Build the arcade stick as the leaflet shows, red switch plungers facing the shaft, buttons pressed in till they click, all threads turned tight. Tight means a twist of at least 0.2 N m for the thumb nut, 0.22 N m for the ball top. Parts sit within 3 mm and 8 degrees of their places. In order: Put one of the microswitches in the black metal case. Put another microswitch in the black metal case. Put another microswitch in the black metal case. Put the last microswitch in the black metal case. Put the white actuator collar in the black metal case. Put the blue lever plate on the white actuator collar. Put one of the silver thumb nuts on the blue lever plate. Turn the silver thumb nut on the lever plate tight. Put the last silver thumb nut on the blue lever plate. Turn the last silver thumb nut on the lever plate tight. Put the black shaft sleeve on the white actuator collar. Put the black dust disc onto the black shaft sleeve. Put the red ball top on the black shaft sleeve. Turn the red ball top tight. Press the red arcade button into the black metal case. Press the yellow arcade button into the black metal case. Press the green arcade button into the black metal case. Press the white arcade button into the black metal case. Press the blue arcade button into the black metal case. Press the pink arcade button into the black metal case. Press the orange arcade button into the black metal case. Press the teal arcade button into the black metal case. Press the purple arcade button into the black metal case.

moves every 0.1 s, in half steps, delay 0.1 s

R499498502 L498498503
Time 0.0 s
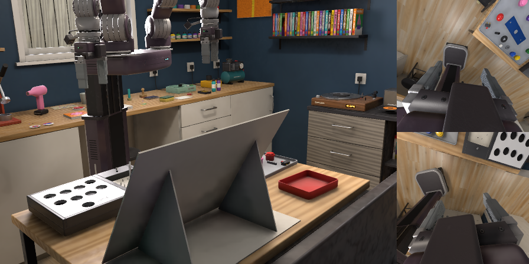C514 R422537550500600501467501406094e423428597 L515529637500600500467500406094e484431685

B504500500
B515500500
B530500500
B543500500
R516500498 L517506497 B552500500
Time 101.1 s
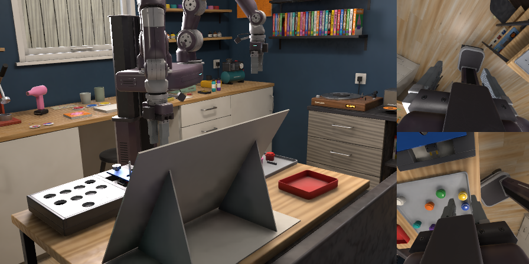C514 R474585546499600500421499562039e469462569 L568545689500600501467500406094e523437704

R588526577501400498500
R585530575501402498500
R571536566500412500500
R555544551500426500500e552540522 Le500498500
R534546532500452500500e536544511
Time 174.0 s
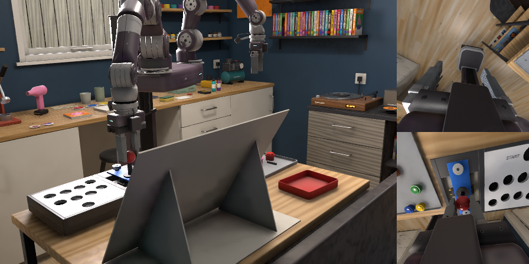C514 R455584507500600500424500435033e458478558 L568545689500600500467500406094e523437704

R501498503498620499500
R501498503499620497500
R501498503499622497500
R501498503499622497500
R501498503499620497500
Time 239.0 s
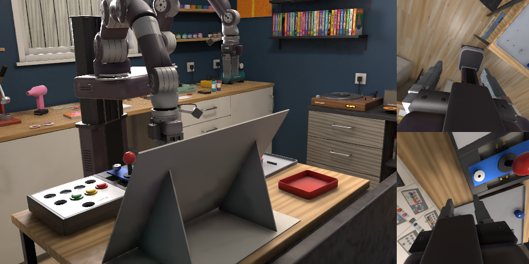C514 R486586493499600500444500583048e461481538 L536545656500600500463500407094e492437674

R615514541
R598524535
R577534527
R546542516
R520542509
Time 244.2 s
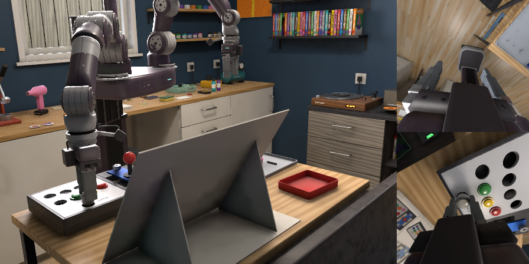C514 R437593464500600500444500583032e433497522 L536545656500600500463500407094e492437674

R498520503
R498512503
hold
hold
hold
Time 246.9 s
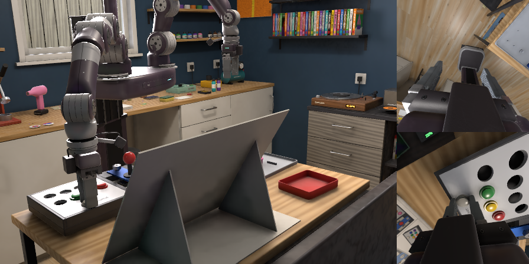C514 R437597464500600500444500583032e433500521 L536545655500600501463500407094e492437674

hold
hold
R498490503500500500510
R498490503500500500507
hold
hold
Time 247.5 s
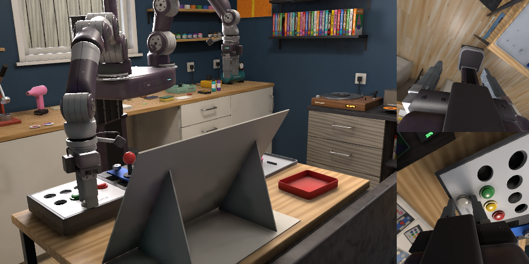C514 R437596464501600499444501583039e433499521 L536545656500600500463500407094e492437674

hold
hold
hold
hold
R500470507
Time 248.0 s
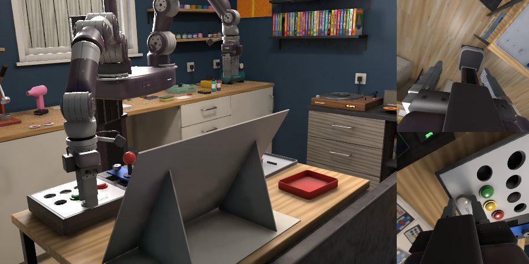C514 R437596464500600500444500583039e433499521 L536545655500600500463500407094e492437674

R505442512500500500503
R511420528
R521414547
R536418573
R546434595502500501503
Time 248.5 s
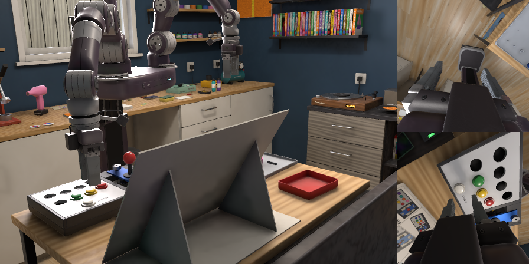C514 R440582469500600499444501583042e434484526 L536545656500600501463500407094e492437674

R553456611
R556474617503500499500e529440568 Le500498500
R560490619
R559500621
R559508621
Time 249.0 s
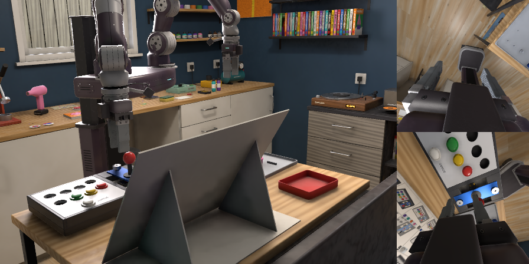C514 R453572496500600499444501583045e441464543 L536545656500600501463500407094e492437673

R559514621503500499503
R559516621
R559518621
R559520621
R557526620
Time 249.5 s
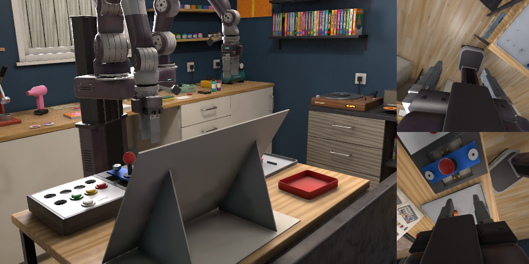C514 R469576526499600499444500583048e451458558 L536545656500600501463500407094e492437673

R554538613
R550552604
R539564583
R525568559
R513562533502500497500
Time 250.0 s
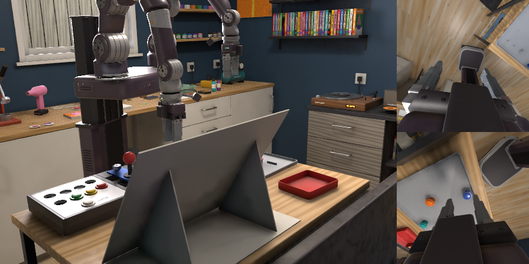C514 R482587553499600499444500583048e465464568 L536545656500600500463500407094e492437673

R504550516
R500534507
R500518504
R499506502
hold
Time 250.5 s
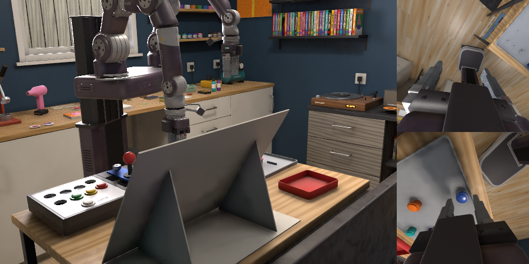C514 R484599557500600500444500583048e471473567 L536545656500600500463500407094e492437674

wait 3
R498500499
hold
hold
R497498501
hold
R497500501
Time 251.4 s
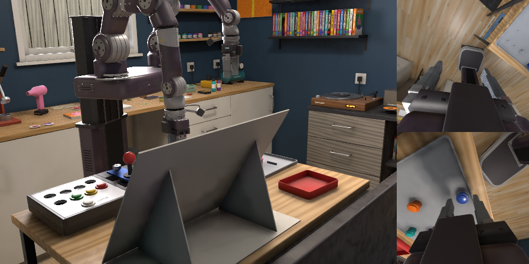C514 R484599557500600500444500583048e471474566 L536545656499600500463500407094e492437674

R500510500
R500520500
R500524500
R500520500
R498512499
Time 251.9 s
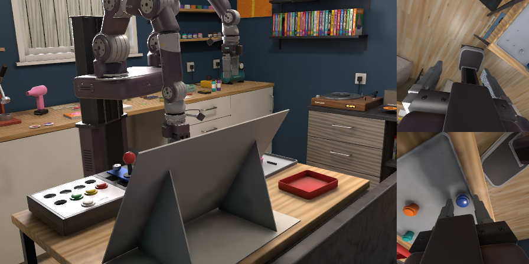C514 R484603557500600500444500583048e473477565 L536545656500600500463500407094e492437674

hold
hold
R499498502500500500460
R499498502500500500460
R499498502500500500460
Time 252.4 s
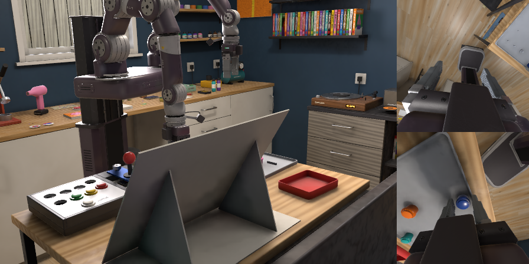C514 R484604557500600500444500583033e473479565 L536545656500600500463500407094e492437674

R499500502500500500490
R499498502500500500490
R499498502500500500490
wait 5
R498474499
R495448497
R488420486
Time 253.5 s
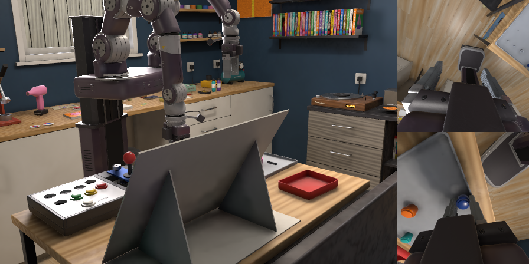C514 R484603557500600500444500583032e472477565 L536545656499600500463500407094e492437674

R477406472
R460404450
R446414431
R434430415
R428446406
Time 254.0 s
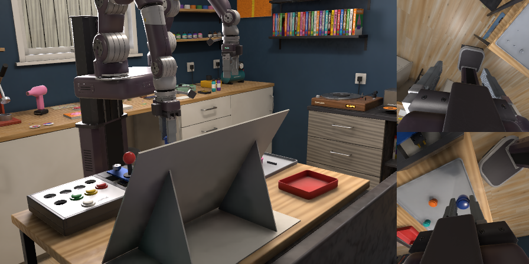C514 R477581547501600500444501583032e458459566 L536545656499600500463500407094e492437674

R423460399
R420470396
R420478396
R420484396
R418490395
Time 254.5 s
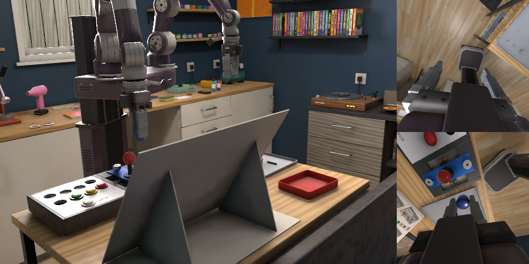C514 R458571521501600501444500583032e443455556 L536545656499600500463500407094e492437674

R418494395
R420496396
R420500396
R420508396
R420518399
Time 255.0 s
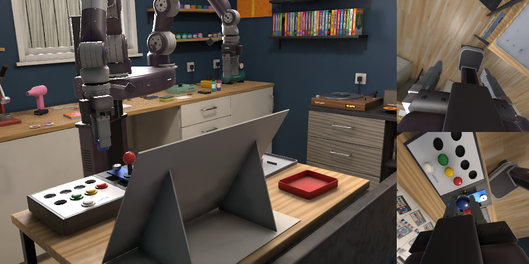C514 R438570493501600501444500583032e432463541 L536545656500600500463500407094e492437674

R424534404496500502500
R433552414
R448566434
R464572458
R482564480
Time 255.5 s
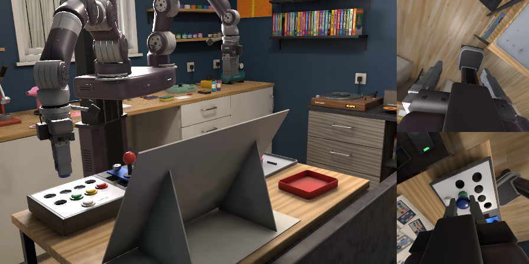C514 R421581470501600501444499583032e423483526 L536545655500600500463500407094e492437674

R492550493
R498532499
R499518502
hold
hold
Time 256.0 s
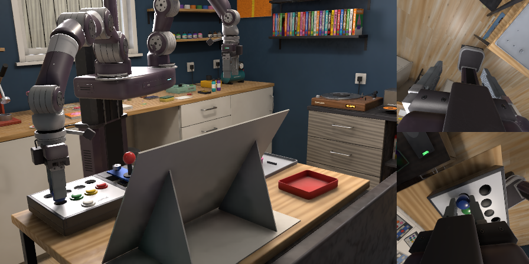C514 R418593467500600500444500583032e422494523 L536545656500600500463500407094e492437674

hold
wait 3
R500496504
hold
hold
hold
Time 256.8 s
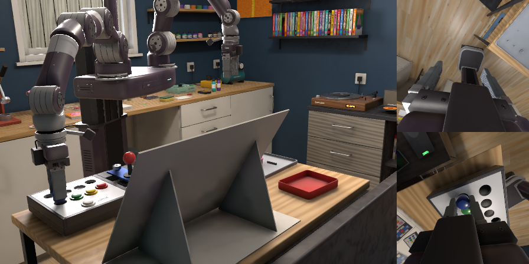C514 R418593467500600500444500583032e422494523 L536545656500600500463500407094e492437674

R499510502
R501520503
R501524503
R499522502
hold
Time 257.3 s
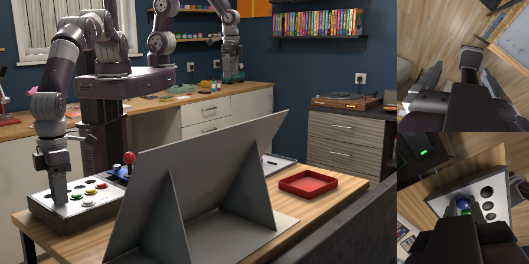C514 R419597467500600500444500583032e422497522 L536545656500600500463500407094e492437674

hold
R499504502
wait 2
R499498502
R497494501500500500510
R497492501500500500507
R499494502
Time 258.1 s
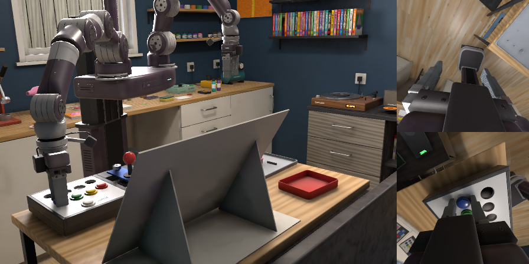C514 R418597467500600501444500583042e422498522 L536545656500600500463500407094e492437674

hold
hold
R499496502500500500461
hold
hold
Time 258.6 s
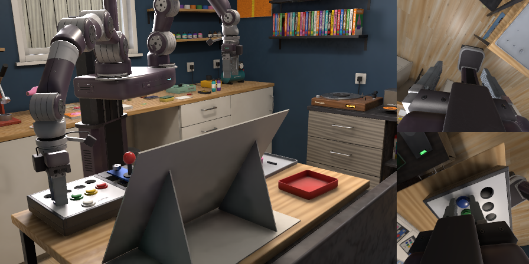C514 R418597467500600501444500583032e422498522 L536545656500600500463500407094e492437674

hold
R501498503
R501502503
R499508502
R499512502
R499516502
hold
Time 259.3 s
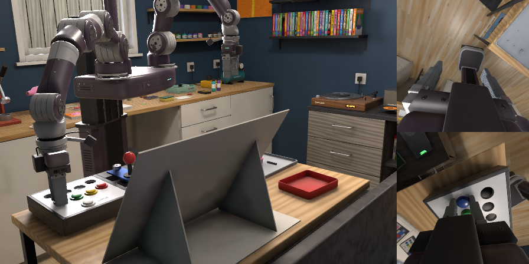C514 R418597467500600500444500583032e422498522 L536545656500600500463500407094e492437674

hold
R499502502
R499492502
R499490502
hold
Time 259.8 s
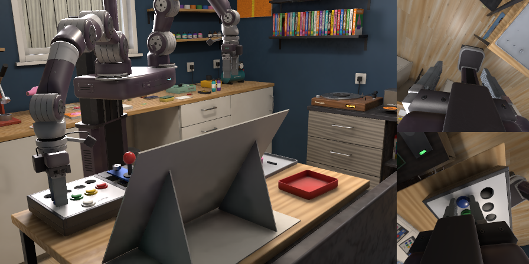C514 R418597467500600501444499583032e422498522 L536545655500600500463500407094e492437674

R499490502497500501500
hold
hold
R500490500500500500510
R499490502500500500507
